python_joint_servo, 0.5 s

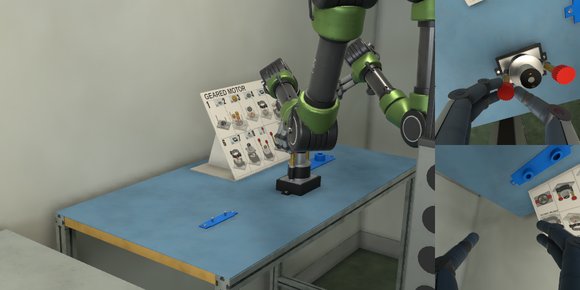R joints 25 -11 134 -51 -85 -76, 411 -500 262, 56 -47 -68, 60 80 -7, 89, tips 0 -54 145, 12 53 147, -12 53 147. L joints -41 17 92 38 -94 116, 423 -161 138, 0 0 -100, -39 -92 0, 15, tips 0 17 144, 12 -15 146, -12 -16 146. Torso joints 740. Base. Camera -541 1368 646, 61 -74 -27, -77 -64 1
right.servo_j([0.438, -0.199, 2.342, -0.893, -1.480, -1.318])
right.gripper.move(0.089)
right.move_thumb(0.000, -0.054, 0.145)
right.move_index(0.012, 0.053, 0.147)
right.move_middle(-0.012, 0.053, 0.147)
left.servo_j([-0.708, 0.305, 1.599, 0.660, -1.635, 2.019])
left.gripper.move(0.015)
left.move_thumb(0.000, 0.017, 0.144)
left.move_index(0.012, -0.015, 0.146)
left.move_middle(-0.012, -0.016, 0.146)
torso.move(0.740)
base.move(0.000, 0.000, 0.000)

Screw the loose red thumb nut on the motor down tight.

right.gripper.move(0.090)
right.move_middle(-0.012, 0.054, 0.147)
left.servo_j([-0.706, 0.411, 1.442, 0.737, -1.956, 1.556])
left.gripper.move(0.000)
left.move_thumb(0.000, 0.001, 0.137)
left.move_index(0.012, 0.000, 0.140)
left.move_middle(-0.012, -0.005, 0.141)
